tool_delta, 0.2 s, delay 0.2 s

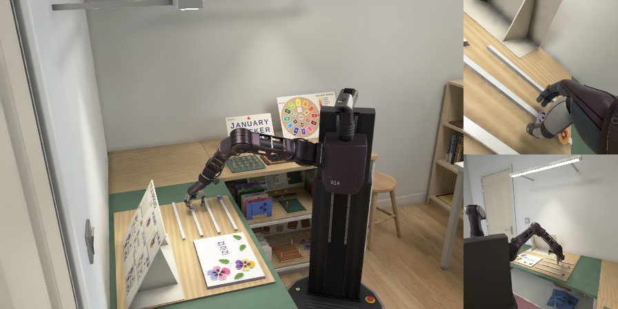R -190 964 1705, 1 100 -6, -96 0 -27, 41, tips 13 13 104, 19 66 105, 5 66 105, -8 34 55, -18 33 49. Base. Camera 1819, -1 39 92, 100 3 0

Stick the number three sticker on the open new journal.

R474507510498499501501t500500500i500500500m500500500r500500500l500500500 B500500500
